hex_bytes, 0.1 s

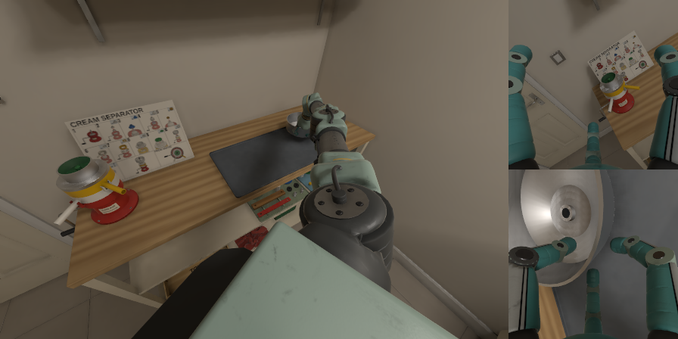R 274 531 830, 10 88 46, -18 47 -86, 46, tips 0 -31 147, 27 16 147, -27 15 147. L -442 99 28, -26 9 96, 96 -3 26, 142, tips 0 82 147, 71 -41 147, -71 -41 147. Base. Head -52 45. Camera 617, 0 71 70, 100 0 0

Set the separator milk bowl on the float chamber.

800800800800800800AD8800800800800800800800800800800800800800800800000800800800800800800800800800800800800800800
